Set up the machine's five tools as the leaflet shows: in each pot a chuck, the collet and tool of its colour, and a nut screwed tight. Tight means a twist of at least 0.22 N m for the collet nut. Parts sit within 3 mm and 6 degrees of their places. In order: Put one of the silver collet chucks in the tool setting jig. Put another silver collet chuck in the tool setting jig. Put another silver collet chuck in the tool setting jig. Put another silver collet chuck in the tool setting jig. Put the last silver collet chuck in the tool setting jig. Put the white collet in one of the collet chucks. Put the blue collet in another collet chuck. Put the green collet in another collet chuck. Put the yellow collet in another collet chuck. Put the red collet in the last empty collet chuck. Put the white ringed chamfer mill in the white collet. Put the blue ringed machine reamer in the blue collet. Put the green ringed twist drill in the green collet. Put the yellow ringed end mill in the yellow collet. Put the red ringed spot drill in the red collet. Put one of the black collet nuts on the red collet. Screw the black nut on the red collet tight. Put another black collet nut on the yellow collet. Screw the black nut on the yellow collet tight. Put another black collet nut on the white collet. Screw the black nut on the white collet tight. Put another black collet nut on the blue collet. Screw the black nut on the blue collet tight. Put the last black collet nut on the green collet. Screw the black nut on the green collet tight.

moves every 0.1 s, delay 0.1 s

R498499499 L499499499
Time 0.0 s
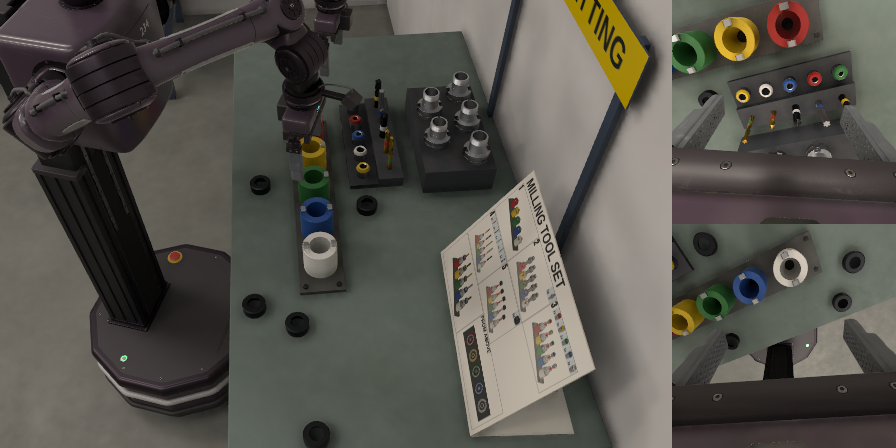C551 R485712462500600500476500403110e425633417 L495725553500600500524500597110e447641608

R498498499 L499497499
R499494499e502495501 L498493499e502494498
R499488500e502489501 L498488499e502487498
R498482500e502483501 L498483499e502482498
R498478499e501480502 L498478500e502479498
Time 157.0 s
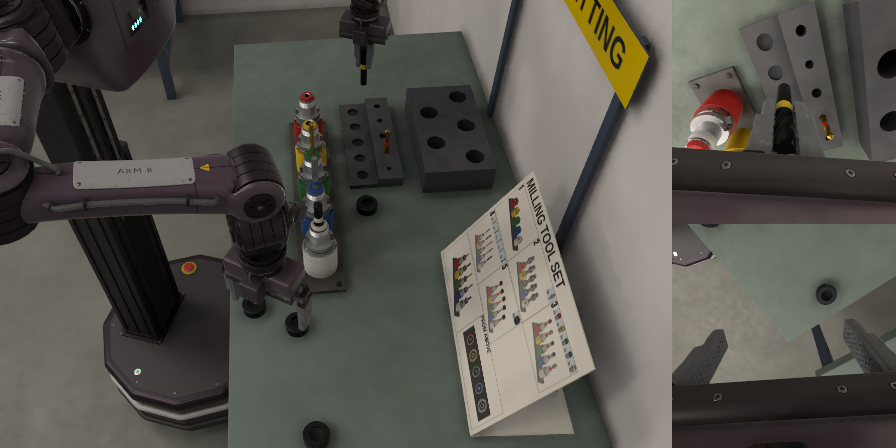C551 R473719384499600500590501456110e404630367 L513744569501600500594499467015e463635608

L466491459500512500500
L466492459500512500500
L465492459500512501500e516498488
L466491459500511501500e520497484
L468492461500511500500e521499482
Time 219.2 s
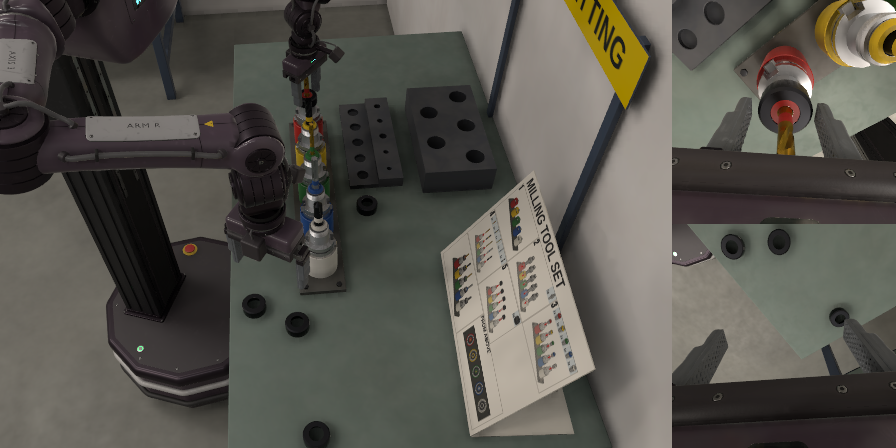C551 R471719402499600500590501456110e403630385 L480756557500600500449500414059e468646619

L499500500500449500500
L499499500500450500500
L499499500500450500500e500503499
L499500500500449500480
L499500501500449500500
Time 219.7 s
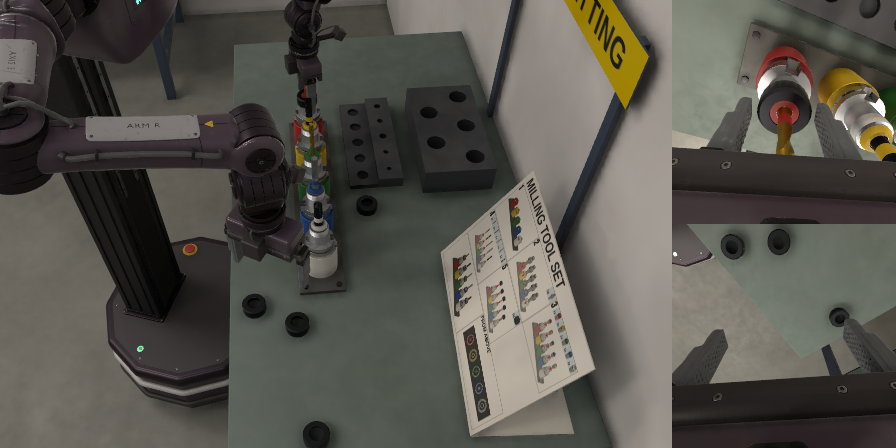C551 R471719402499600500590501456110e403630385 L480756557500600500543500410059e466649620

L499500501500457500500
L499499501500492500500
L499499501500529500500e505496496
L499499501500545499500
L499499501500548499500
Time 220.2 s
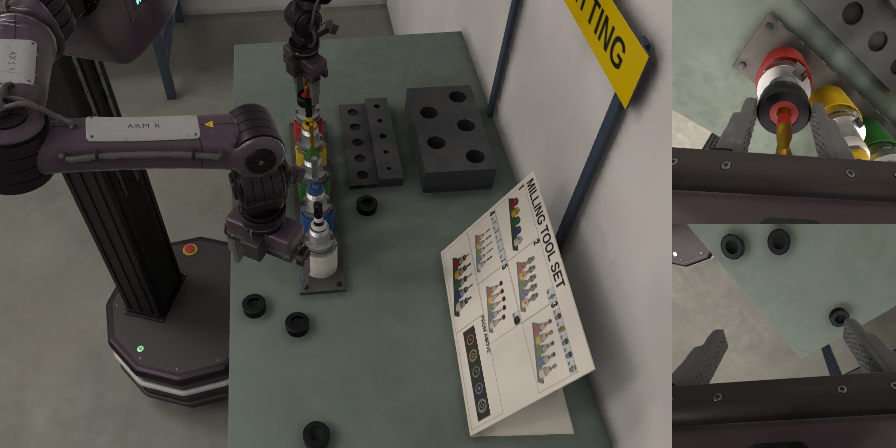C551 R471719402499600500590501456110e403630385 L480757557500600500548500412050e466649620

L499499501500549500500
L499499501500549500500
L499499501500548500500e506494496
L499499501500548500500
L499499501500549500500
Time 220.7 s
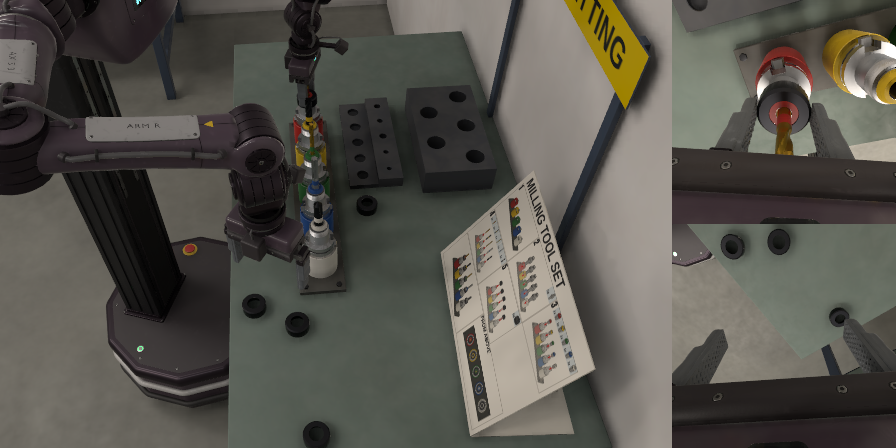C551 R471719402499600500590501456110e403630385 L480757557500600500459500409049e468647619

L499499501500548500500
L499499501500548500500
L499499501500549500500e506494495
L499499501500548500500
L499499501500548500500
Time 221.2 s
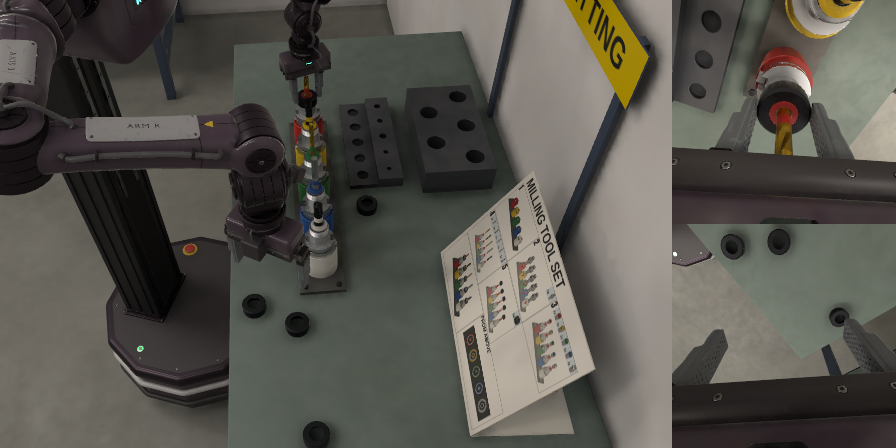C551 R471719402499600500590501456110e403630385 L480757557500600500405500469049e469645618

L499499501500548500500
L499499502500547500500
L499499502500537499500e505494494
L499499501500526499500
L499499500500517500500
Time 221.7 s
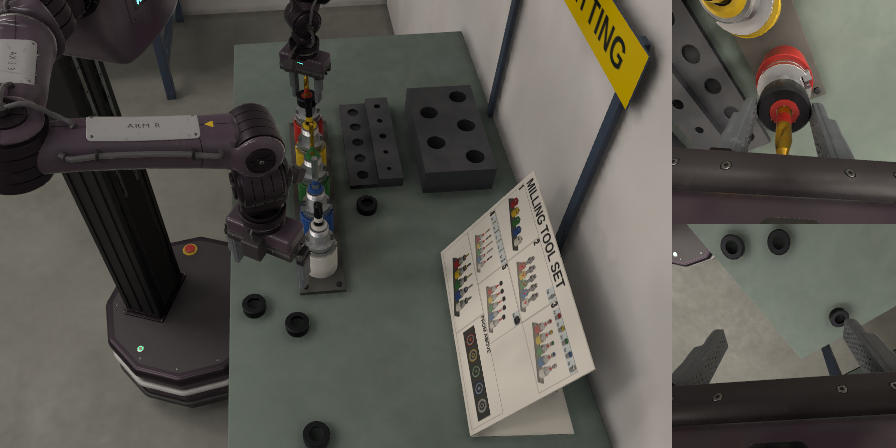C551 R472719402499600500590501456110e403630385 L480757557501600500411501545049e471642617

L498499500500512501500
hold
L498499501500504500500
hold
hold
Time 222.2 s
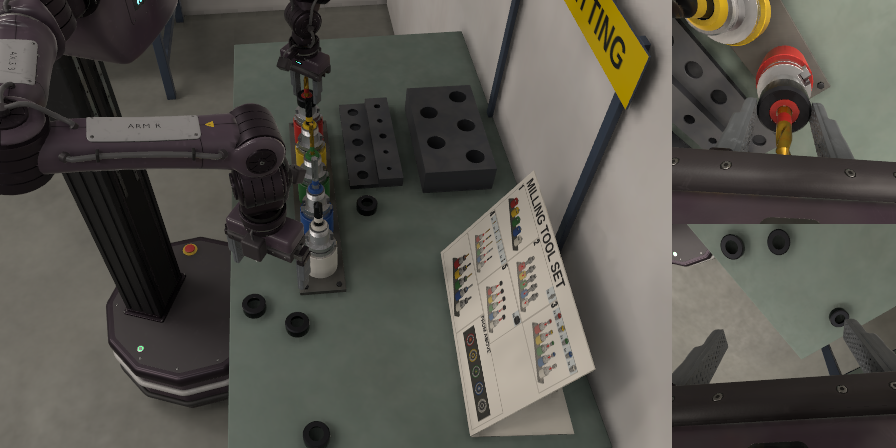C551 R471719402499600500590501456110e403630385 L480757557500600500417500556049e471641616

L498499500500502500516
hold
hold
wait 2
L500499501
hold
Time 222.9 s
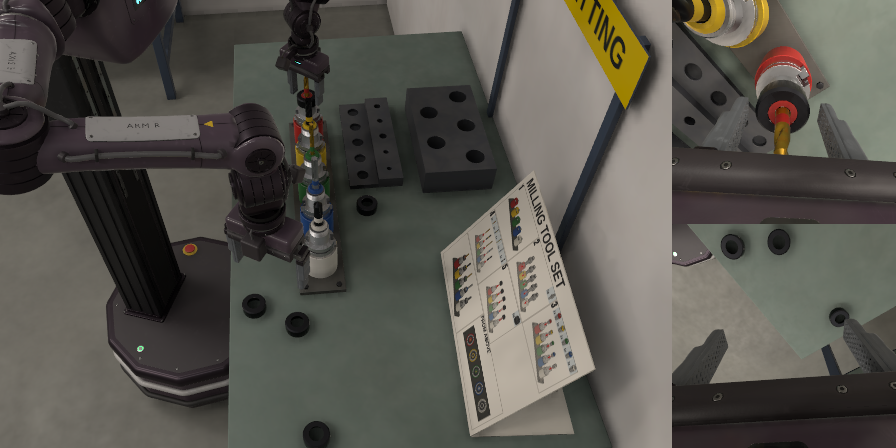C551 R471719402499600500590501456110e403630385 L480756557500600500418500557065e471641616

hold
hold
L494491493
L489482484500499500500
L490477479500496500500
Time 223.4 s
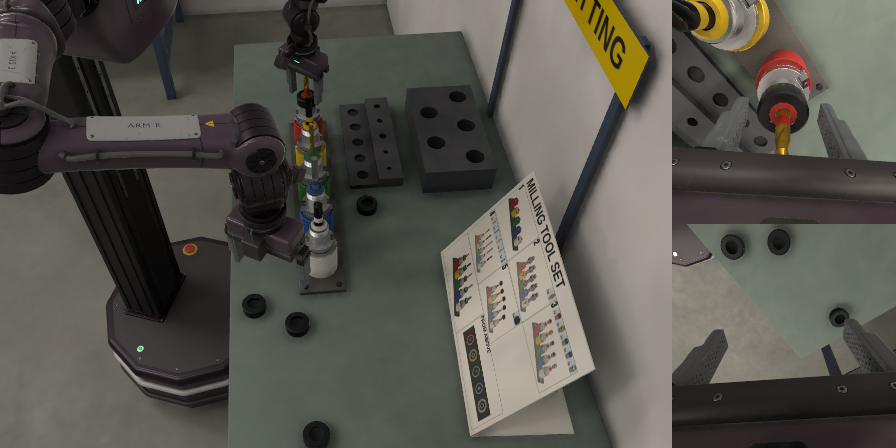C551 R472719403499600500590501456110e403630385 L479754555500600500418500557065e472641616

L497477477500492500500
L517486481501483500500
L538495487500474500500
L546502489500470500500
L546507489500468500500
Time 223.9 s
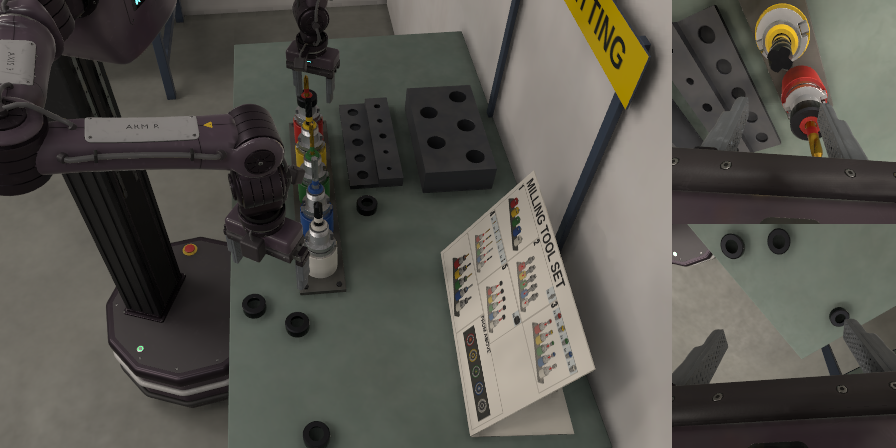C551 R471719402499600500590501456110e403630385 L491747544500600500403500523065e478640607

L540514484499466500500
L533522480499465499500
L525530477500467499500
L518536475500468499500
L514539475500469499500
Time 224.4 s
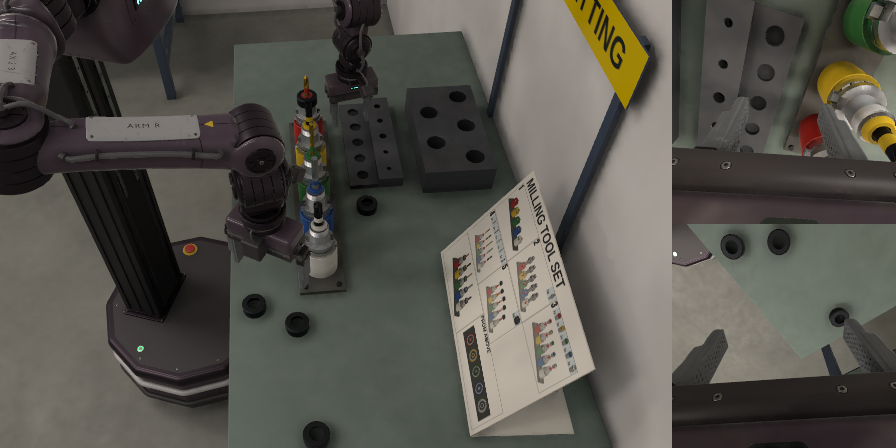C551 R471719402499600500590501456110e403630385 L508761532500600500408500460065e484652590

L512539475500470499500
L510537477500472499500
L510533479499475499500
L507525485499481499500
L504516491500488499500
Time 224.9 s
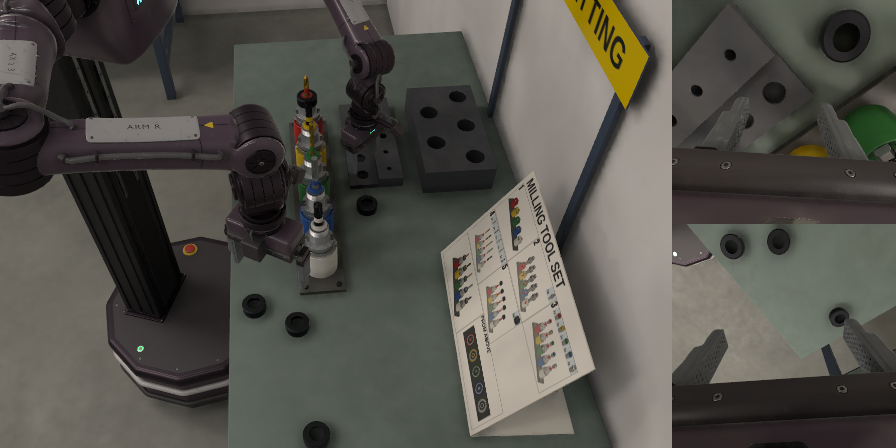C551 R471719402499600500590501456110e403630385 L514780520500600500439500421065e482666571

L501508497500494499500
hold
hold
hold
hold
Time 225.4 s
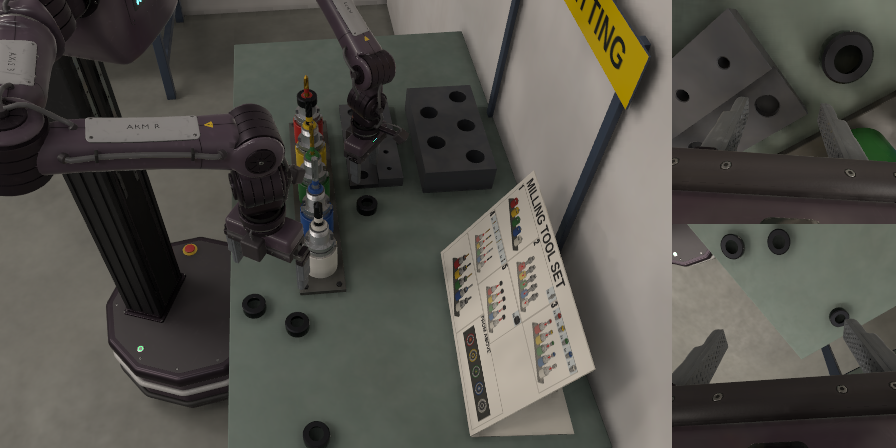C551 R471719402499600500590501456110e403630385 L515782519500600500443500418065e481668569

hold
hold
L499499502
hold
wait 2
B501497500
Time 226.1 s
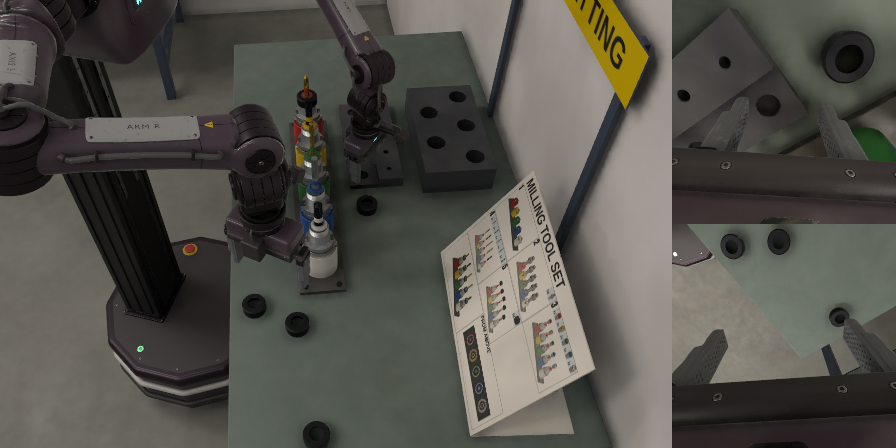C551 R471719402499600500590501456110e403630385 L515782519501600500443500418065e481668569

B505486500
L499499500 B510473500
B513465500
B513465500
B510473500
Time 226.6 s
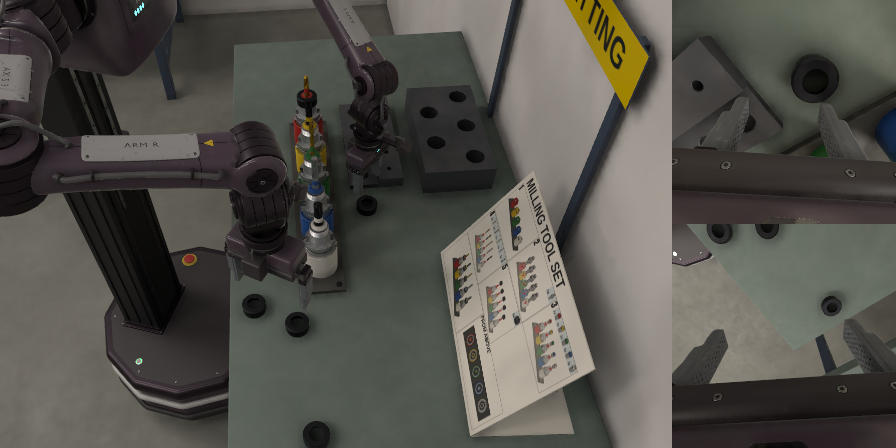C551 R473719387499600500590501456110e405630371 L516782504500600500443500418065e482668554

L499498503500500500500 B505487500
hold
L498499511
hold
hold
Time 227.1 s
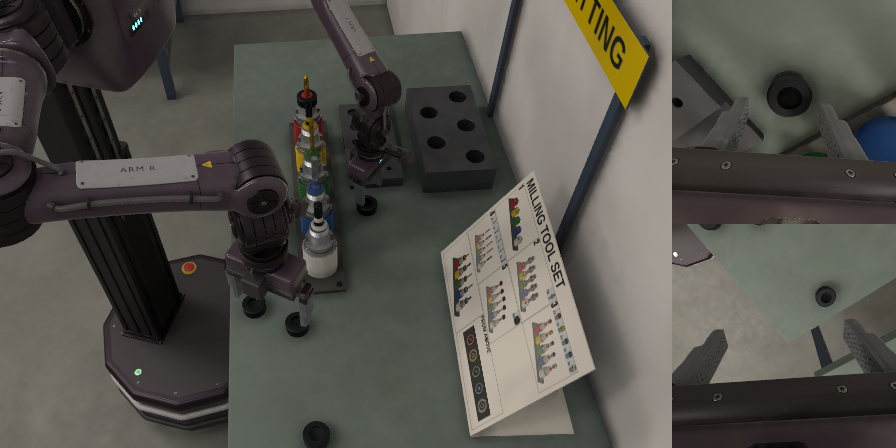C551 R473718387500600499590500456110e405630367 L517782503501600500443500418065e483668552

hold
hold
hold
hold
hold
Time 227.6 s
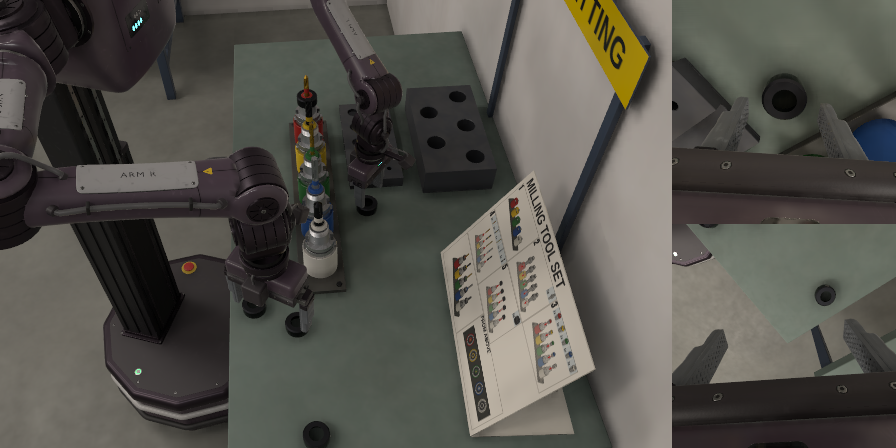C551 R473719384499600500590501456110e405630367 L517782500500600500443501418065e483668551

R499498503 L498509503
L497519500
L497522499
L498517500499500500500
L498509501
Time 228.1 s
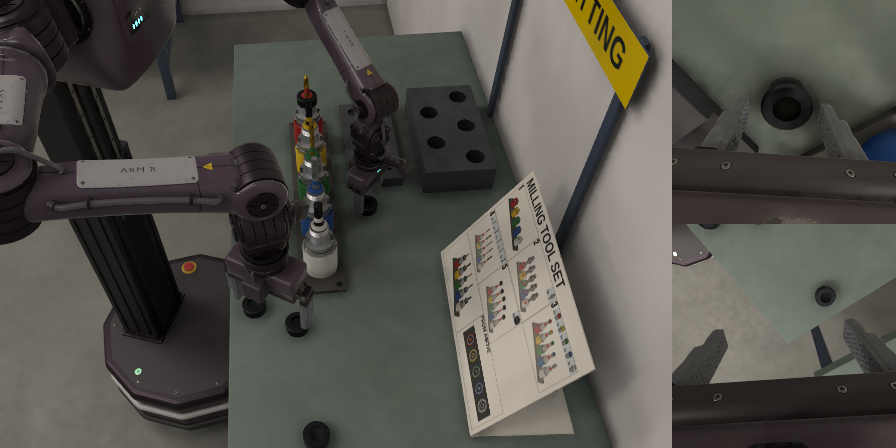C551 R473719384499600500590501456110e405630367 L516790501500600500443500418065e480673546

hold
hold
L499499502500500500473
hold
hold
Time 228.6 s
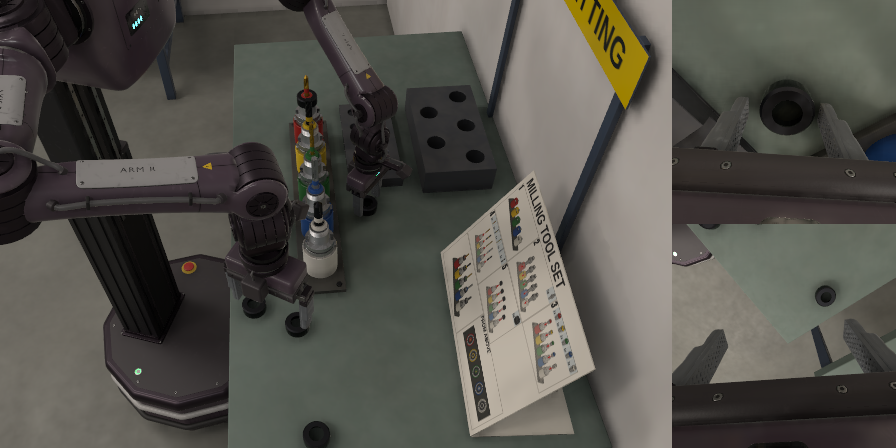C551 R473719384499600500590501456110e405630367 L516791501500600500443500418064e480673546

hold
hold
hold
hold
L499499501
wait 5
L498499500
hold
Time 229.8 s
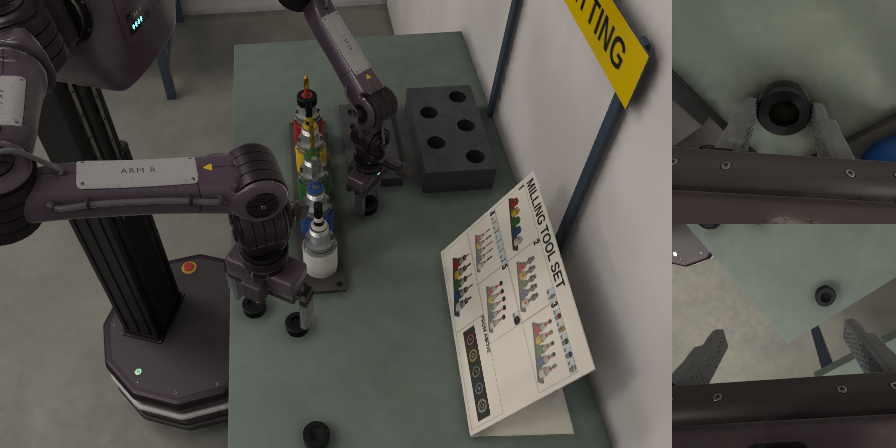C551 R473719384499600500590501456110e405630367 L516791501500600500443500418049e480673546

hold
hold
L499486502
L499472502
L500459502
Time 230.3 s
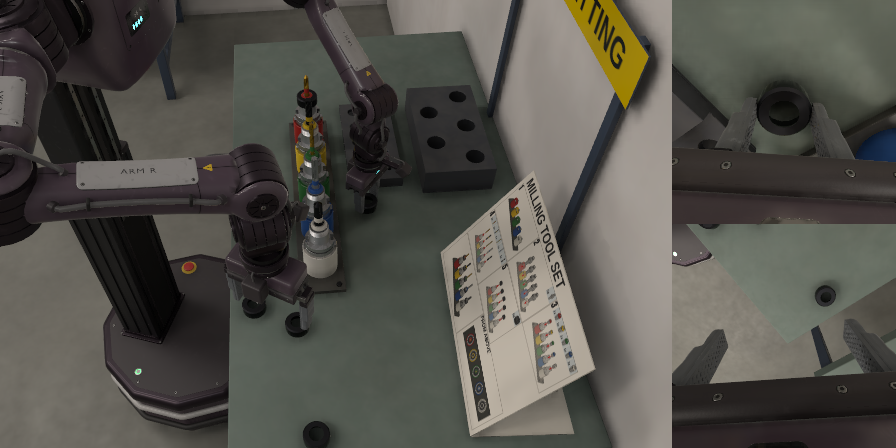C551 R473719384499600500590501456110e405630367 L516785501500600500443500418049e482670550

L498452502
L497448504
L494450507500499500500
L492456509500492500500
L490462511500483501500
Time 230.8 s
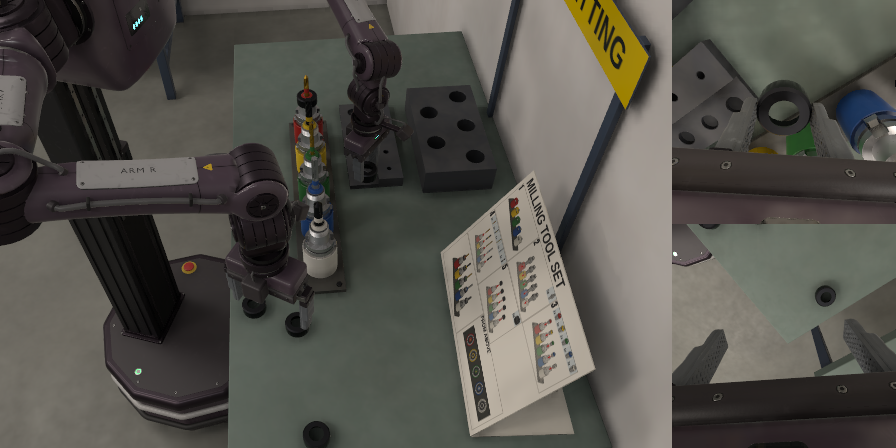C551 R473719384499600500590501456110e405630367 L514762502501600499445500417049e486660562

L488466513500473501500
L486467516500467501500e498487521
L484469518500465501500e500477520
L482470520500464500500e500472519
L479473521500464500500e497474521
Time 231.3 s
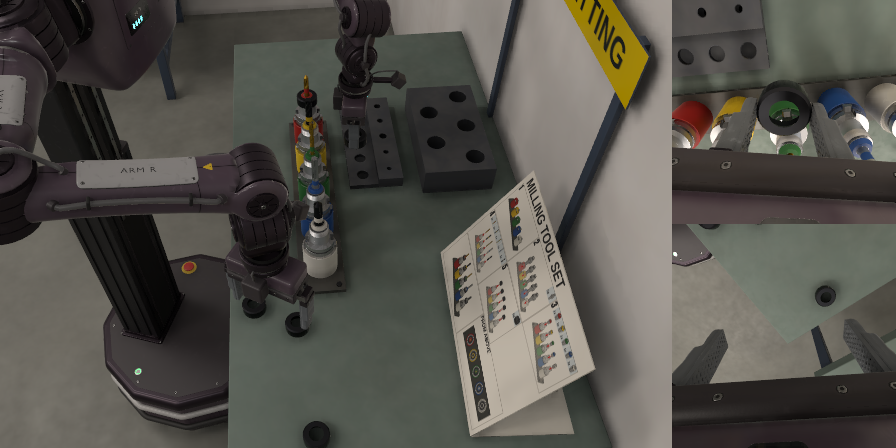C551 R473719384499600500590501456110e405630367 L506742511501600499505499400049e484648578

L478476522500464501500e494478522
L477480523500463501500e493479519
L475484523500463501500e490485520
L473488523500464501500e486493524
L473492524500465501500e485495522
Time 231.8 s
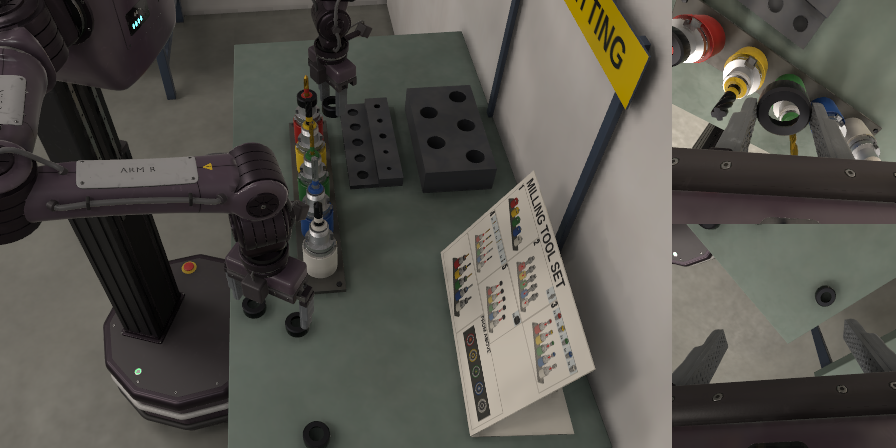C551 R473719384499600500590501456110e405630367 L493732523500600499568499427049e478639592

L475496523500468500500e486492519
L477499520500472500500e487495515
L482500514500479501500
L488500510500487501500
L494500505500494500500
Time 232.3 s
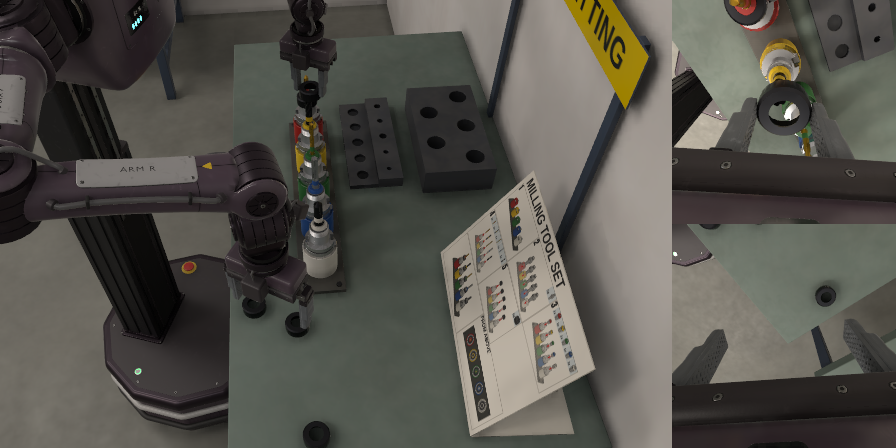C551 R473719384499600500590501456110e405630367 L483731532500600499593500464049e471637601

hold
hold
hold
L498502498
L497506496501500500500
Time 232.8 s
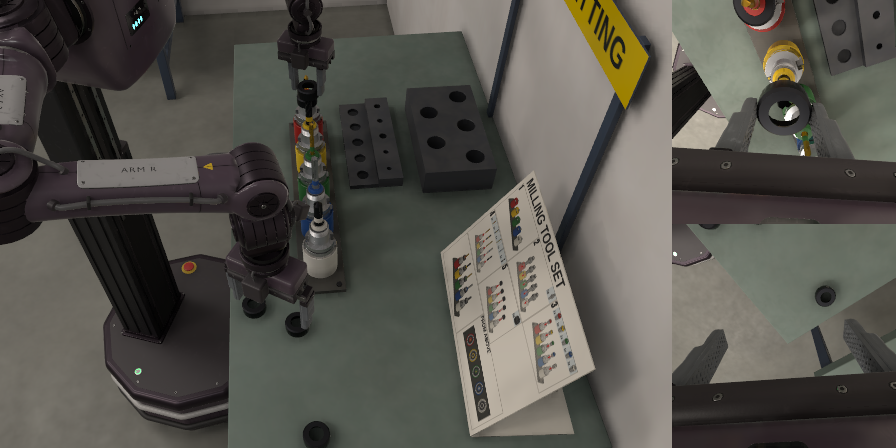C551 R473719384499600500590501456110e405630367 L482732532500600499594500466049e471637601

L498506498
L499505500
L499508500
L499512501
L499519501
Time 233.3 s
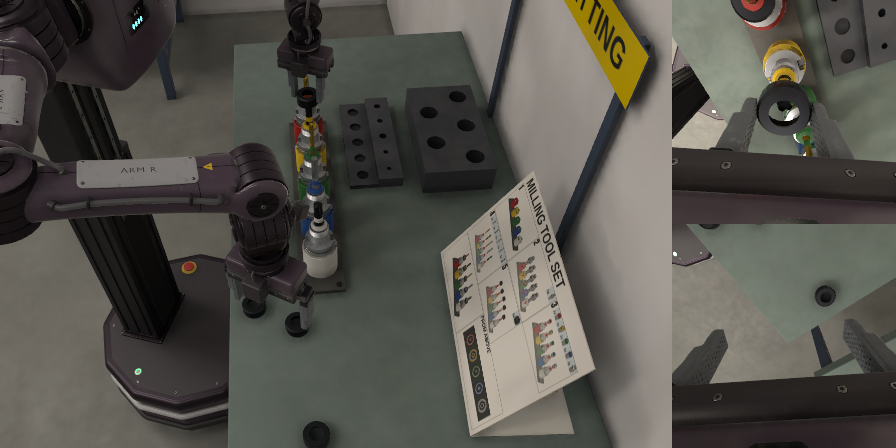C551 R473719384499600500590501456110e405630367 L482737531500600500594500466049e473639599

L499526501
L499529500
L499527500
L499519501
L499512501
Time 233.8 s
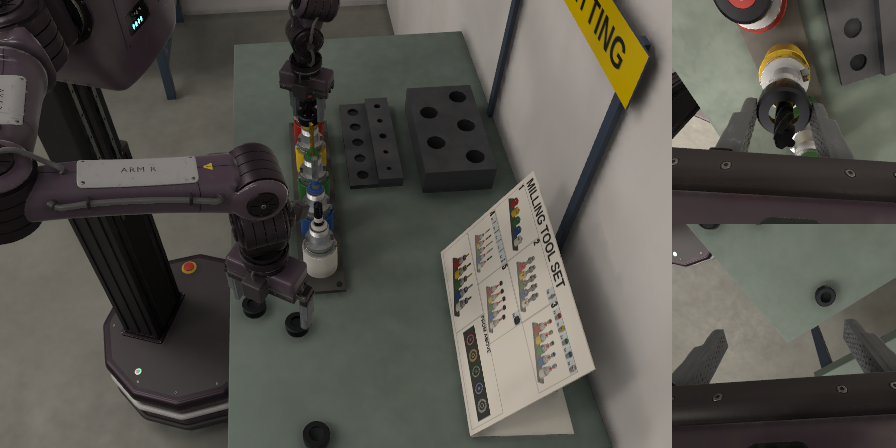C551 R473719384499600500590501456110e405630367 L482751531500600501594500466049e474646596

L499509501
L499508501
L499507500e503501496
L499506500e503501496
L499504500e502501498
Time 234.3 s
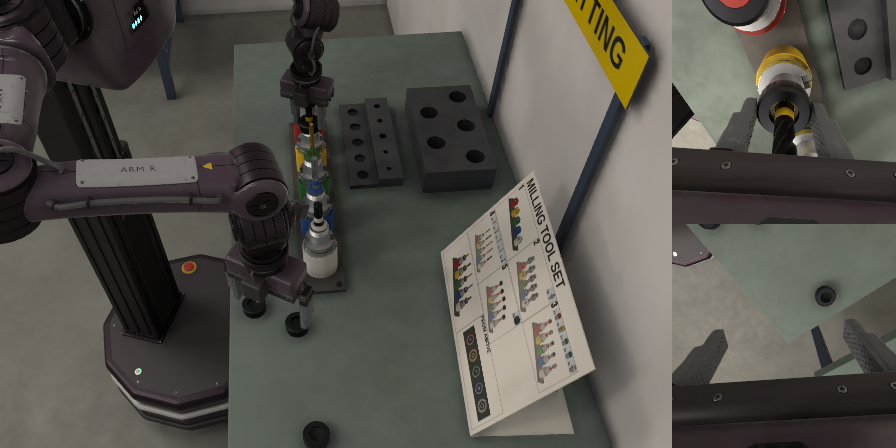C551 R473719384499600500590501456110e405630367 L482756532500600500594500466049e475647594

Le502500498
hold
hold
L499500502499522500500
L499499504500544500500
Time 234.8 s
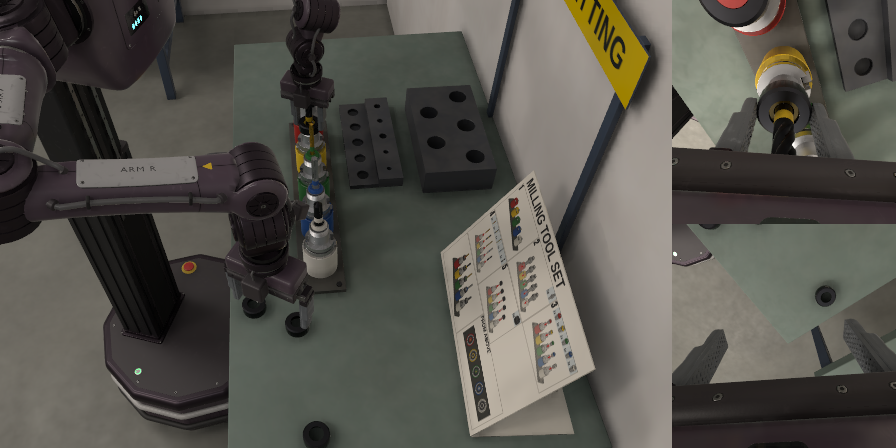C551 R473719384499600500590501456110e405630367 L482756532500600500589500454049e475647595

L499499504500551500500
L500499504500552500500e506490494
L500499503500552500500
L500499503500553499500
L500499503500553499500
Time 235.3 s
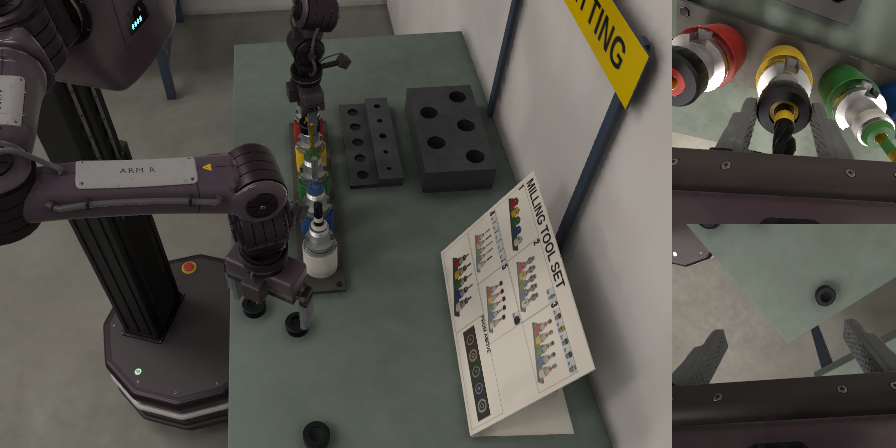C551 R473719384499600500590501456110e405630367 L482756532500600500510500400049e477643593

L500499503500552500500
L500499502500552500500e502498498
L500499502500552500500
L500499502500552499500e499502501
L500499502500552499500
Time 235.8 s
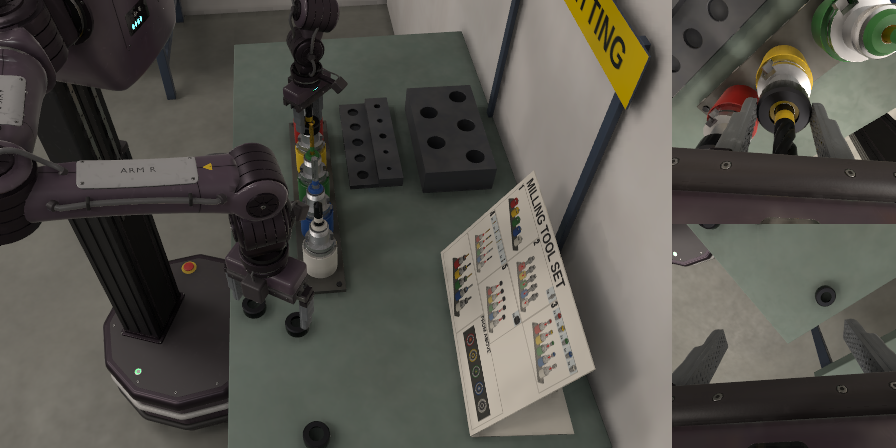C551 R473719384499600500590501456110e405630367 L482756532500600500429500430049e478641592

L500499502500552500500e501499499
L500499502500552500500e501499499
L499499502500552500500
L499498502500552500500e500501499
L499498502500552500500
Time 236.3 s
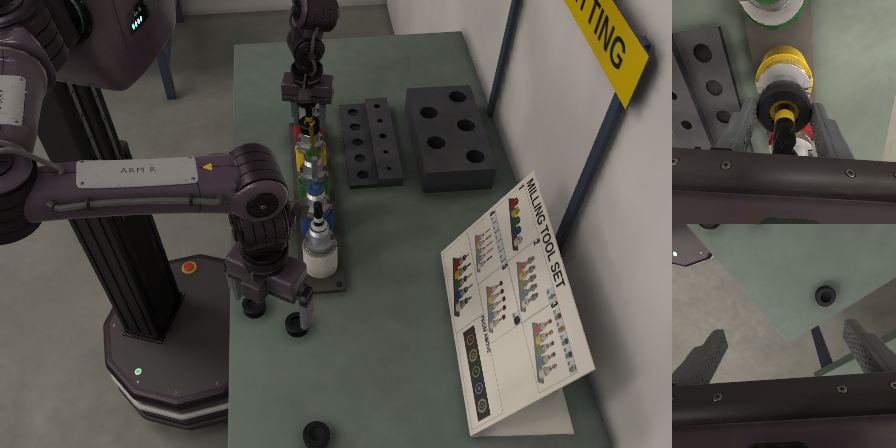C551 R473719384499600500590501456110e405630367 L482756532500600500405500531049e478642592

L499499502500550500510
L499499502501541499509
L499499502501529499500
L498499502500524500500
L498499501500523500500e508488490
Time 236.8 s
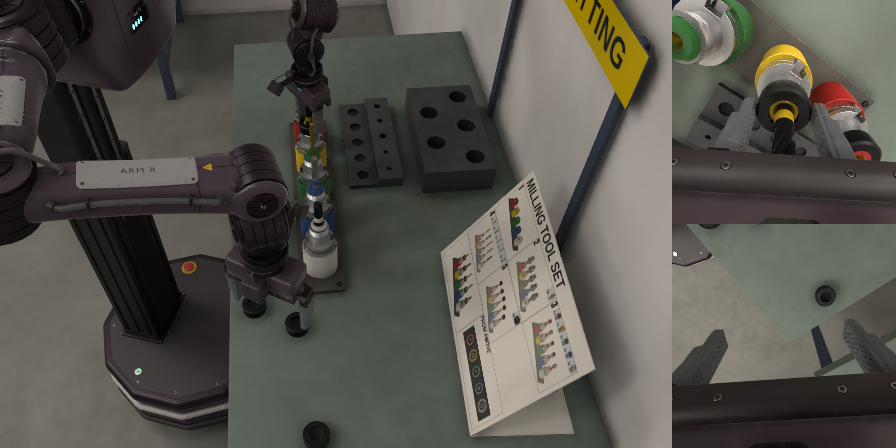C551 R473719384499600500590501456110e405630367 L482756532500600500448500585058e479639591

L499499501500506500500e509487487
L500499500500475500500e500502500
L500500500500453500500
L499500502500447500500e490518512
L499499502500447500500
